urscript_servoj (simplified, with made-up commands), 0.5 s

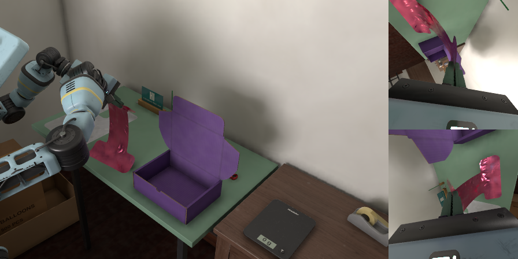R joints 129 2 -81 72 65 -78 -39, 648 84 288, 60 20 -78, -73 -27 -63, 2. L joints 76 35 -11 111 -114 84 129, 600 231 285, 64 -56 -52, 73 25 63, 2. Torso joints 374. Base. Camera 279 -1079 1000, 42 71 -56, 87 -48 5
right: servoj([2.2454, 0.0308, -1.4085, 1.2505, 1.1363, -1.3534, -0.6788])
right: rq_move(251)
left: servoj([1.3282, 0.6184, -0.1893, 1.9350, -1.9946, 1.4740, 2.2504])
left: rq_move(251)
set_torso([0.374])
set_base([0.000, 0.000, 0.0000])

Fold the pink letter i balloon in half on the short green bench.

right: servoj([2.1159, 0.0317, -1.4583, 1.2600, 1.0764, -1.3017, -0.6585])
right: rq_move(249)
left: servoj([1.1339, 0.6185, -0.1807, 1.9312, -2.0202, 1.3686, 2.1920])
left: rq_move(245)
